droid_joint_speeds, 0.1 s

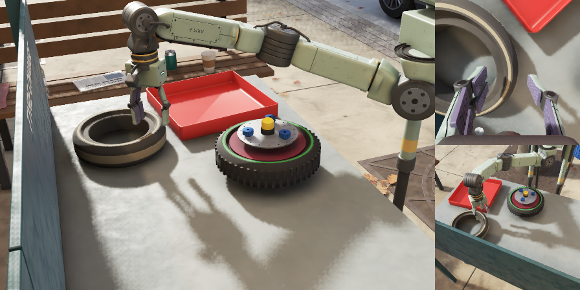R joints 41 104 -79 47 -86 108 -45, 851 -192 980, -1 0 -100, -79 61 1, 62. Torso joints 599. Camera 1036 962 1547, -25 -83 -49, -95 31 -4

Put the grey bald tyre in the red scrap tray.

[-0.01, 0.00, -0.01, -0.03, 0.00, 0.00, -0.02, 0.49, 0.000]
